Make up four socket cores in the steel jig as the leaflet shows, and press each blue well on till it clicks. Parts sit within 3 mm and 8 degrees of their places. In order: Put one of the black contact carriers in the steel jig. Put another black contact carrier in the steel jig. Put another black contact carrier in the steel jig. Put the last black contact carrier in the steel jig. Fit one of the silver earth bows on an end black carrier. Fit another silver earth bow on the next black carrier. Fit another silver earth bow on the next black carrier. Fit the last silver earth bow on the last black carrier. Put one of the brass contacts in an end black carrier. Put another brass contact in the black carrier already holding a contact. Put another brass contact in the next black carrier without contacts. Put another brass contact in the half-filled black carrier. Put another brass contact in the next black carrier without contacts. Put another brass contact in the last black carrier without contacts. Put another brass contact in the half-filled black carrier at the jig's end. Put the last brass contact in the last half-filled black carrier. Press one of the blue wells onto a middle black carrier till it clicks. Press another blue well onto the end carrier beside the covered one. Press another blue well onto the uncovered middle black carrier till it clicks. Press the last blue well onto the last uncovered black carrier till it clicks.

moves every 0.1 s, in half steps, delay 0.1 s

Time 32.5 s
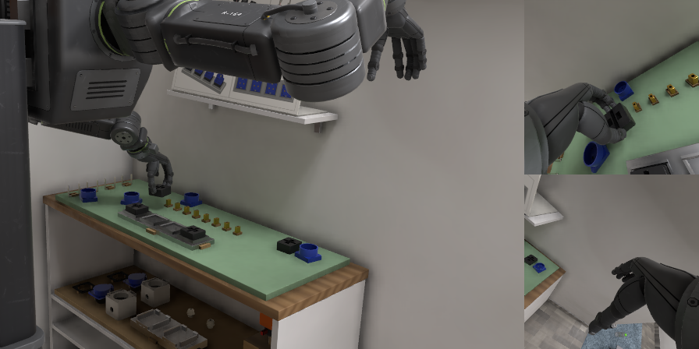C514 R554518508500600500567500574081t513490603i518589604m503590605r489590602l476588586e518505425 L440612636507600502450505414035t513485604i520437605m506437605r492465548l482466543e353550601

L547492363500518493500
L545492367500518496500
L541496374500518496500
L538498388500518496500e520536470
L531506407500516496500e517528475
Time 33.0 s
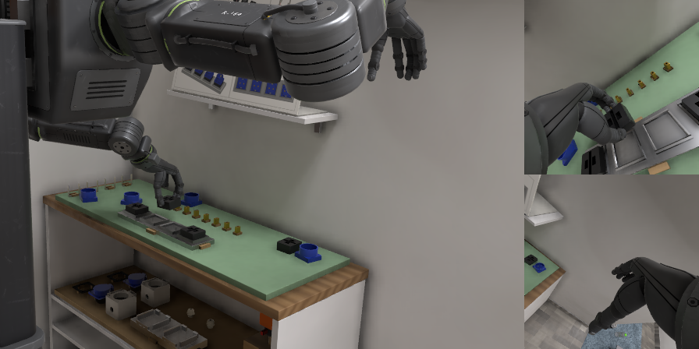C514 R554518508500600500567500574081t513490603i518589604m503590605r489590602l476588586e518505425 L451611608511599502439508421035t513485604i520437605m506437605r492465548l482466543e355558594

L523516432500516496500
L514520457500512496500
L505520480
L501514491
L497510498
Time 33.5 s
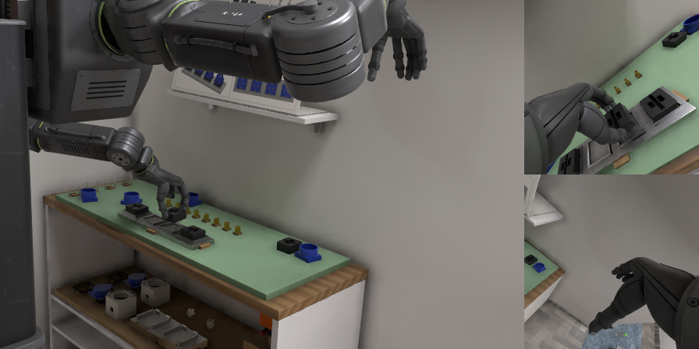C514 R555518508500600500567500574081t513490603i518589604m503590605r489590602l476588586e518505425 L455614597514599501433511427035t513485604i520437605m506437605r492465548l482466543e358563589

L498506499
hold
hold
L497500501
hold
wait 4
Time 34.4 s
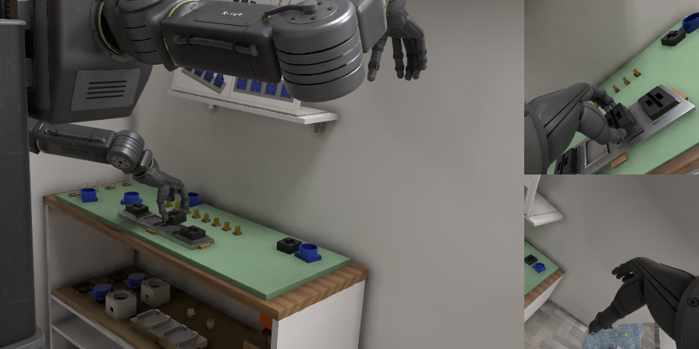C514 R555518508500600500567500574081t513490603i518589604m503590605r489590602l476588586e518505425 L455615597514599501433511427035t513485604i520437605m506437605r492465548l482466543e358563589

hold
L497504498
L495510497501500498500
L495514497
L496514500
L495510501
L493504500
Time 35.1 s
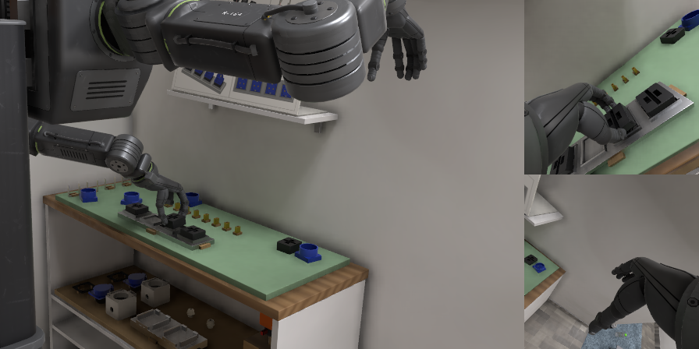C514 R554518508500600500567500574081t513490603i518589604m503590605r489590602l476588586e518505425 L455618597515599501433511427035t513485604i520437605m506437605r492465548l482466543e358563588

L496502500499500506500
L500502500499500513500
L504506500498500520500
L504508500499500522500
L504508500499500518500
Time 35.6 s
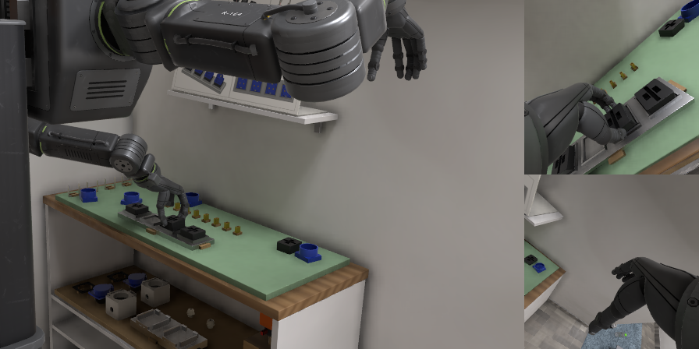C514 R554518508500600500567500574081t513490603i518589604m503590605r489590602l476588586e518505425 L455619597507600501432506427035t513485604i520437605m506437605r492465548l482466543e360564588

L501508498
hold
L498502499
hold
hold
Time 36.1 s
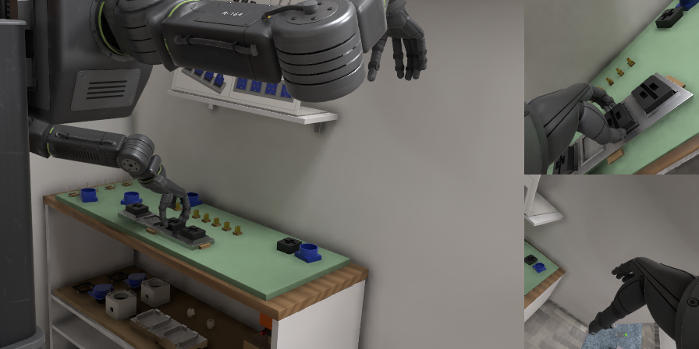C514 R554518508500600500567500574081t513490603i518589604m503590605r489590602l476588586e518505425 L455620597501600500432501427035t513485604i520437605m506437605r492465548l482466543e363565589

hold
Lt500492499i499504499m500504499
Lt500499500i500500501m500501500
Lt500501500i500499500m500499500
Lt500501500i500498500m500498500
Lt500502500i500498500m500498500
Lt500503500i500497500m500497500
Lt500505500i500495500m500495500r500500502l500501502
Lt500503500l500501504
Lr500501505
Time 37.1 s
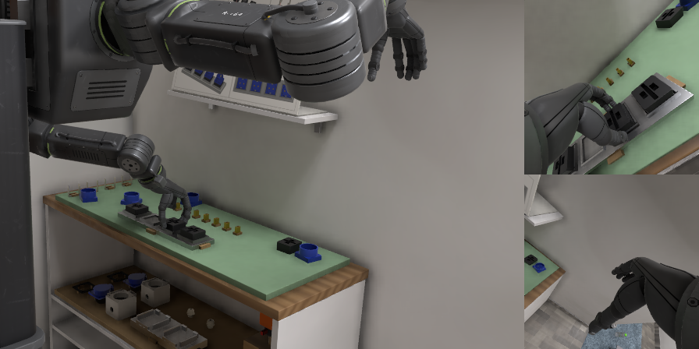C514 R555518508500600500567500574081t513490603i518589604m503590605r489590602l476588586e518505425 L455620597501600500432501427046t513491605i520432606m506432605r492465549l482466544e363565589

Lr500501503
Lr500500502
L497496501r500500502l500500501
L497488501l500500501
L497474501l500500501
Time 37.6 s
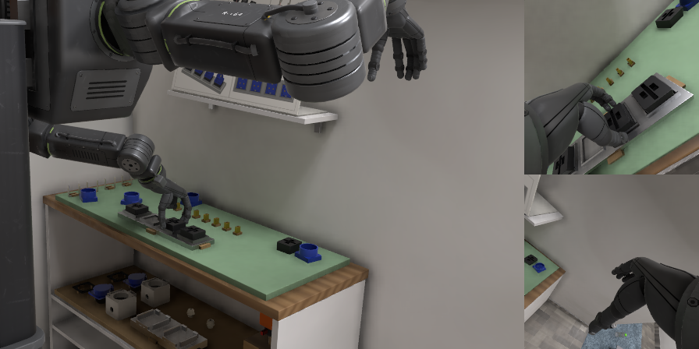C514 R555518508500600500567500574081t513490603i518589604m503590605r489590602l476588586e518505425 L455620597501600500432501427048t513491605i520430606m506430605r492466553l482467548e363565589

L506464497t500503500i500497500m500497500r500500502l500500501
L522456494l501500501
L548460489
L579468484500498500500t500501500l501500501e583524497
L605480478e613528489
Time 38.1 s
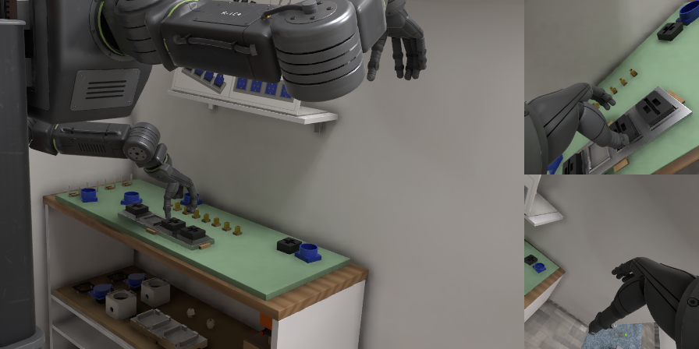C514 R554518508500600500567500574081t513490603i518589604m503590605r489590602l476588586e518505425 L460613596501600500432501427053t513494605i520428606m506428605r492466555l482467549e366566590

L622488474500496500500e629526481
L630494472e634518472
L631498470e636510468
L631500470500498500500e636498466
L630500472e635488463
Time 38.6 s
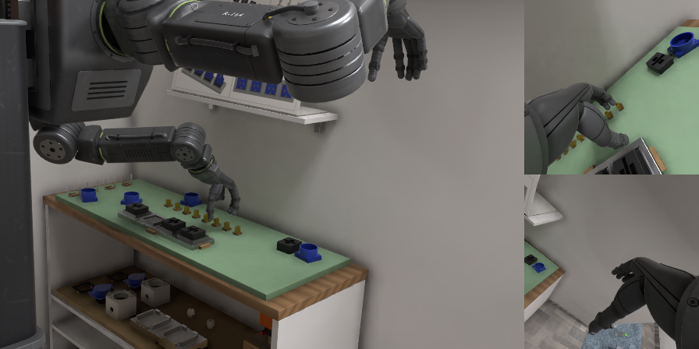C514 R555518508500600500567500574081t513490603i518589604m503590605r489590602l476588586e518505425 L486611590500600500433500425054t513494605i520428606m506428605r492466556l482467550e392570586

L627500472500496500500e633478459
L627502472e630466460
L617504473e623452472
L602506476499498497500e611442484
L580512482e594442490
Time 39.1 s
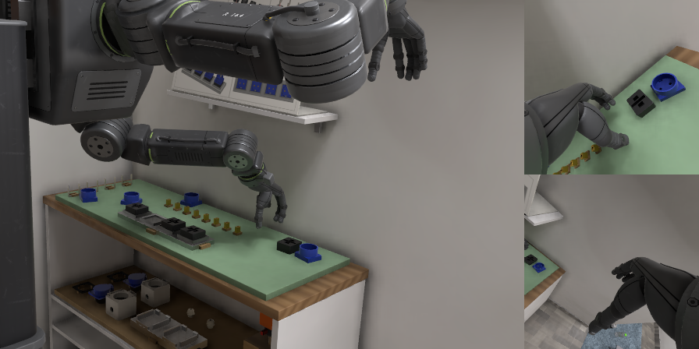C514 R555518508500600500567500574081t513490603i518589604m503590605r489590602l476588586e518505425 L514612585499600500435499424054t513494605i520428606m506428605r492466556l482467550e420565578

L557518489499496497500e573450489
L534520494e550462490
L514516499e530476497
L503510499e514486499
Le506494501
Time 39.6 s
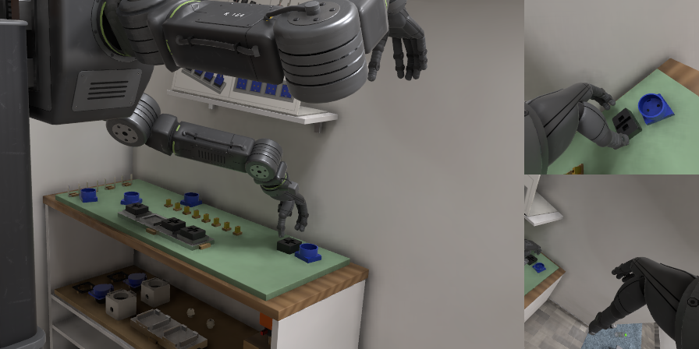C514 R555518508500600500567500574081t513490603i518589604m503590605r489590602l476588586e518505425 L524616583500600500436500423054t513494605i520428606m506428605r492466556l482467550e434556576

L497500501
hold
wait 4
L496498500
L495498501
hold
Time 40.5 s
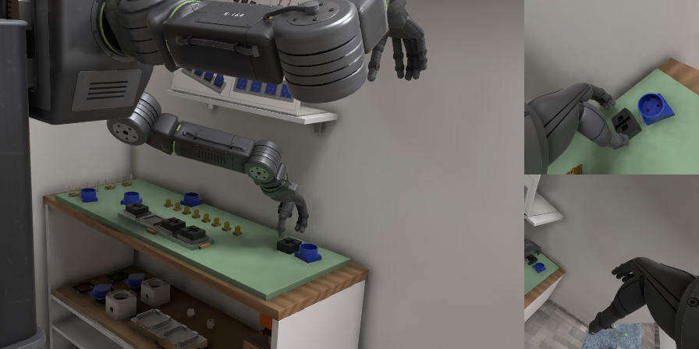C514 R555518508500600500567500574081t513490603i518589604m503590605r489590602l476588586e518505425 L524616583500600500436500423054t513494605i520428606m506428605r492466556l482467550e435555576

L496498500
hold
hold
L498510499502500501500e509494496
L498522499e515488495
L497530501e517488491
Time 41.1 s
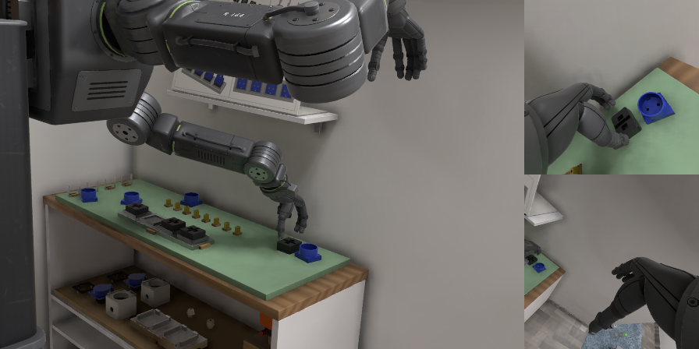C514 R555518508500600500567500574081t513490603i518589604m503590605r489590602l476588586e518505425 L524617583500600500436500423054t513494605i520428606m506428605r492466556l482467550e435555577

L496530500t500497500i500501500m500503500e514488492
L495522501t500495500i500504500m500505500e513490494
L497514501e511492497
Lt500495500i500504500m500505500e508494498
Lt500496500i500504500m500505500
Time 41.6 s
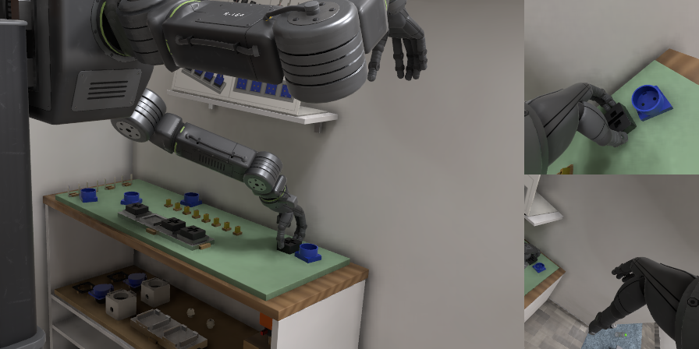C514 R555518508500600500567500574081t513490603i518589604m503590605r489590602l476588586e518505425 L524623583500600501436500423046t513490605i520431606m506432605r492466556l482467550e437553576

Lt500501500i500505500m500505500
Li500505500m499500500
Lt500497500i500501500m499501500
Lt501489499i499502499m500503499r500500499l500500499
L496494500t501483498i499504499m500507498r500500497l500500498
L496484500t501483498i499507499m500508498
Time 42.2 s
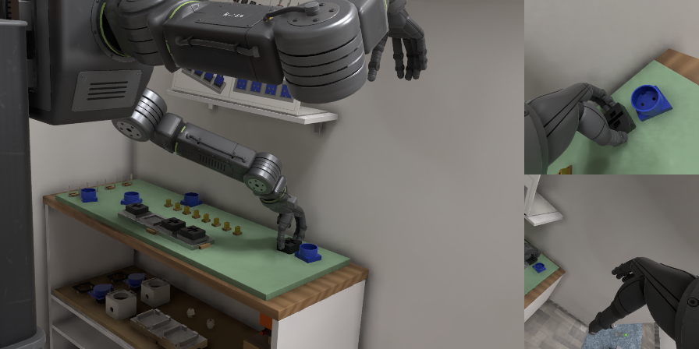C514 R555518508500600500567500574081t513490603i518589604m503590605r489590602l476588586e518505425 L524623583500600500436500423043t513490605i520434606m505434606r492466555l482467550e438553576

L495476501501506498500i499508499m500509498l500500498e495490525
L490470501501516498500r500500498l501500498e487488541
L478470506503526499500r500500498e467496557
L462470510501536498500i500508499r500500498l500500498e445508567
L443472518502542497500e426510579
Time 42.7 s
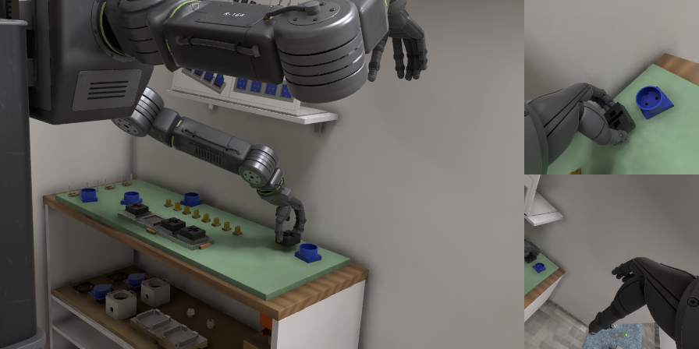C514 R555518508500600500567500574081t513490603i518589604m503590605r489590602l476588586e518505425 L522618583500600502429501429041t513488605i520434605m505435605r492466552l483467546e435552582

L426474524502544497500t500484497r500500498l500500498e410504587
L412480528504544498500e402496589
L405484528504544498500e400488585
L401488528502544497500r500499498l500499499
L400490529501546498500
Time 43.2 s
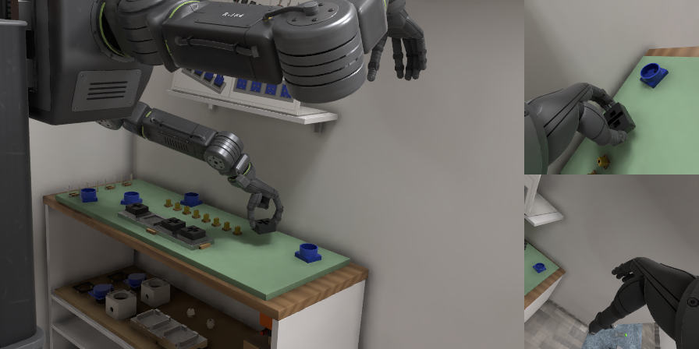C514 R554518508500600500567500574081t513490603i518589604m503590605r489590602l476588586e518505425 L506614588504600504411505455041t512488604i520435605m506435605r492466549l482467544e416553600

L400494529501546498500
L401494530501546498500
L401494530504544498500
L400492532504544498500t502484498m499509498r499499499l500499499e413442549
L399494531504546498500
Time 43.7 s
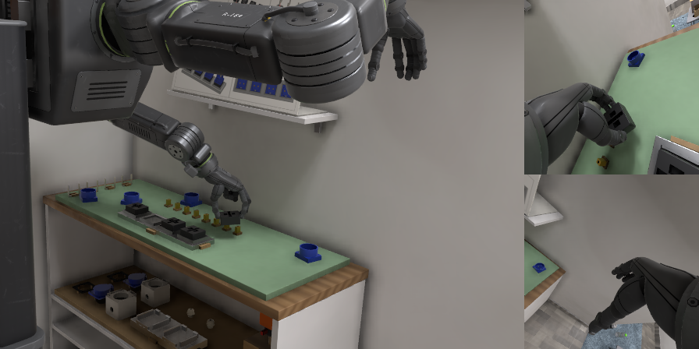C514 R555518508500600500567500574081t513490603i518589604m503590605r489590602l476588586e518505425 L486612595507600505401507486041t512488604i520435605m506435605r492465548l482466543e395546613

L399494531501546498500
L400494532501546498500
L401494530501544498500
L401494530501544498500
L402494529502546497500
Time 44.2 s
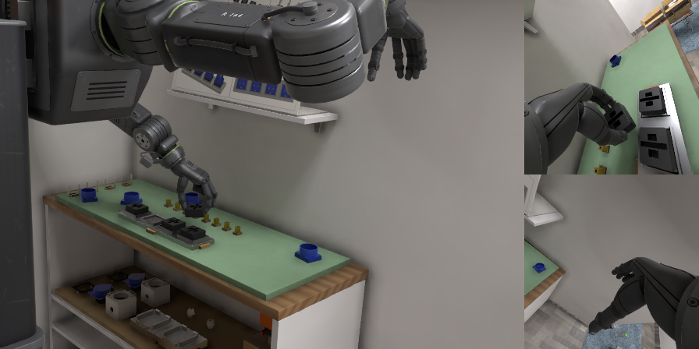C514 R554518508500600500567500574081t513490603i518589604m503590605r489590602l476588586e518505425 L466611601510599504402509519041t513489605i520435605m505435605r491465547l482465543e379532621

L408494530502546497500
L415496531504544498500e539390525
L424498532504542498500e530418515
L432504525503544499500e510456506
L442510517502544501500e499482502
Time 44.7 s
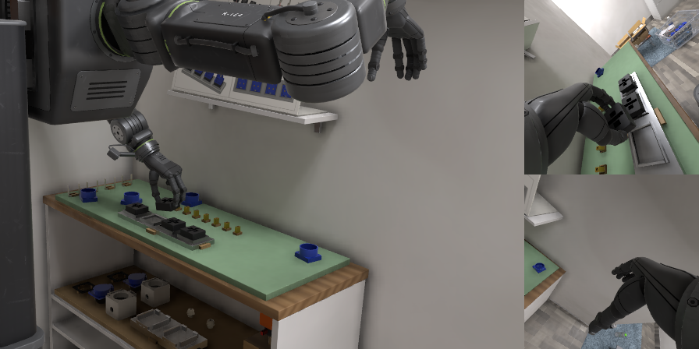C514 R555518508500600500567500574081t513490603i518589604m503590605r489590602l476588586e518505425 L448610607515599503414511549041t513489605i520435605m505435605r491465547l482465543e379511626

L454516512503540502500e504502500
L470520508503530502500e507510500
L486518504
L495514501
L498510499
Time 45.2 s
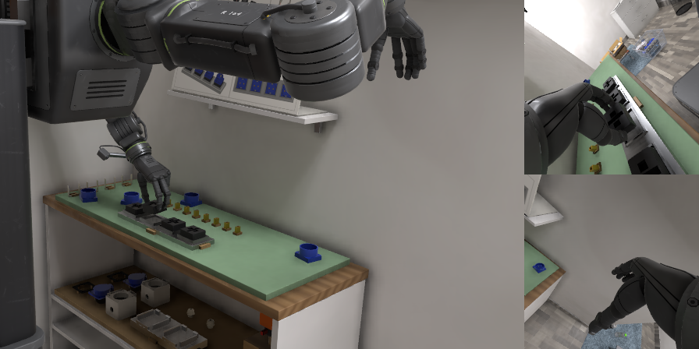C514 R554518508500600500567500574081t513490603i518589604m503590605r489590602l476588586e518505425 L441614609515599501427510568041t513489605i520435605m505435605r491465547l482465543e379511626

hold
L498502499500500500500
Lt500484497m500508498r500499500
hold
hold
hold
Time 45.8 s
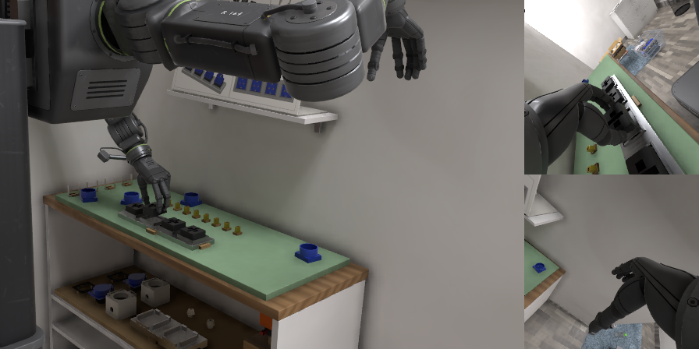C514 R554518508500600500567500574081t513490603i518589604m503590605r489590602l476588586e518505425 L441615609514599501427510568041t513489604i520435605m505435605r491464547l482465543e379512626

hold
L498500499
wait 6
L498504499e492512498
L497510501501502498500
L497514501
L497514501
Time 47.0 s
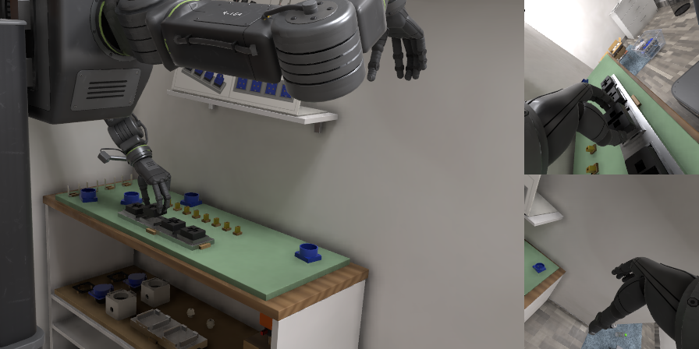C514 R554518508500600500567500574081t513490603i518589604m503590605r489590602l476588586e518505425 L441616609514599501427510568041t513489604i520435605m505435605r491464547l482465543e378514626

L494510499
L494506499500500500500e492510498
L497502498499500506500e504502500
L501504498499500513500e524496502
L503504499500500521500
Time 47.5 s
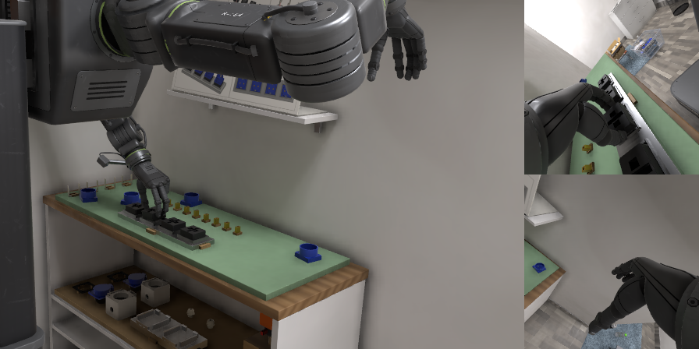C514 R554518508500600500567500574081t513490603i518589604m503590605r489590602l476588586e518505425 L441618609514599501428510568041t513489604i520435605m505435605r491464547l482465543e378516626

L505508499499500522500
L504508500499500518500e545490503
L503510499e519504499
Le505510499
hold
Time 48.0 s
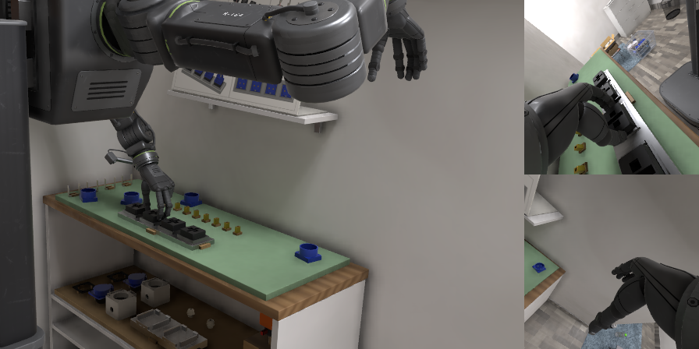C514 R555518508500600500567500574081t513490603i518589604m503590605r489590602l476588586e518505425 L442620609501600500427501568041t512489604i520435605m505435605r491464547l482465543e386514626

hold
hold
hold
Lt501488499i499505500m500507499
Lt500496500i500502500m500502500
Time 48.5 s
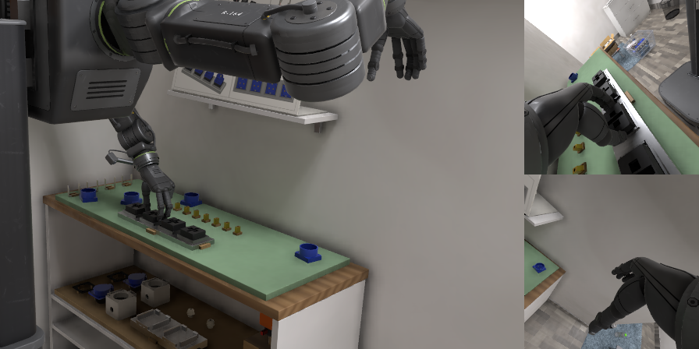C514 R554518508500600500567500574081t513490603i518589604m503590605r489590602l476588586e518505425 L442620609501600500427501568041t512489604i520435605m505435605r491464547l482465543e386515626

Lt500501500i500499500m500499500
Lt500501500i500499500m500499500
Lt500502500i500498500m500498500
Lt500502500i500497500m500498500
Lt500505500i500494500m500494500r500501501l500501501
Lt500503500r500500503
Lr500502505l500501503
Lr500501503
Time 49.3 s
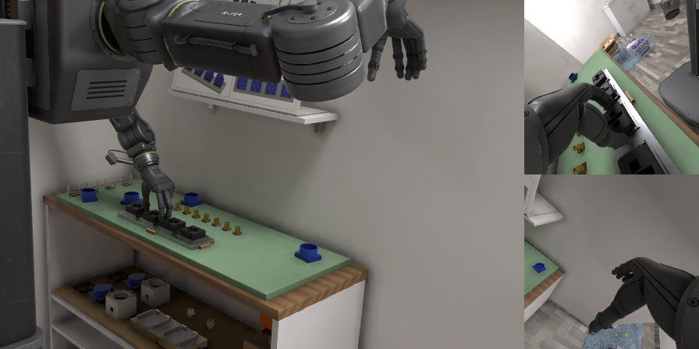C514 R554518508500600500567500574081t513490603i518589604m503590605r489590602l476588586e518505425 L442620609501600500427501568053t512494604i520428606m505429606r491465548l482466543e386515626

Lr500502504l501501505
L498496499
L498494499r500501503l500500503e493498500
L498482499l500500501e486494501
L498466499l500500501e480482502
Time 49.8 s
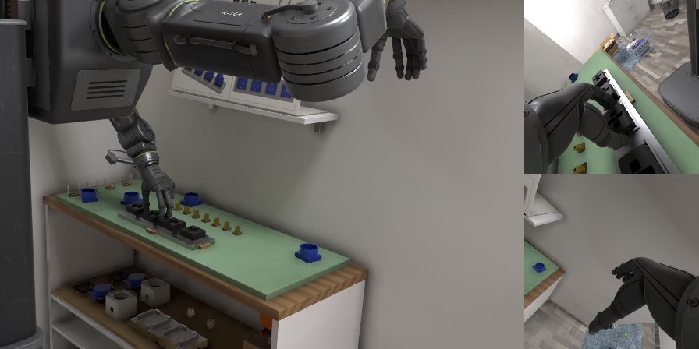C514 R554518508500600500567500574081t513490603i518589604m503590605r489590602l476588586e518505425 L442620609501600500427501568054t512494604i520427606m505427606r492467554l482467548e385514626

L497444501r500499501e475464504
L497432501e470456503
L498446499
L498468499
hold
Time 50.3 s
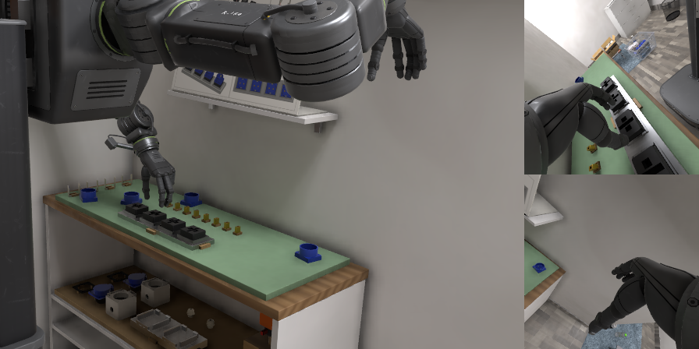C514 R554518508500600500567500574081t513490603i518589604m503590605r489590602l476588586e518505425 L442610609501600500427501568054t512494604i520427606m505427606r492466555l482467550e380508627

hold
hold
hold
Lm500501499
Lt500504500i498495500m499510497
Lt500509500i495489500m499526484
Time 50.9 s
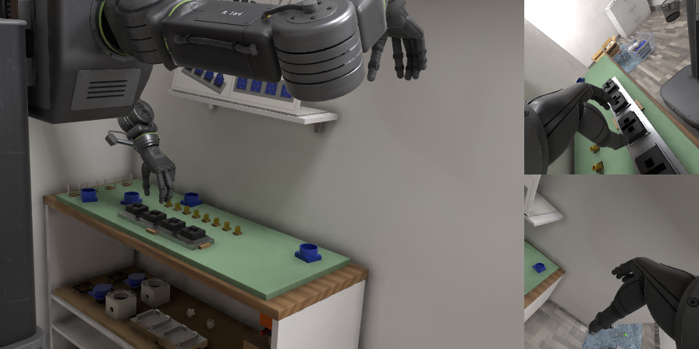C514 R554518508500600500567500574081t513490603i518589604m503590605r489590602l476588586e518505425 L442608609501600500427501568054t512494604i520427606m505427605r492466555l482467550e380507627

Lt500514500i494486499m499531469
Lt500513499i494489498m500525466
Lm501512476
Lm500504487
Lm501501493
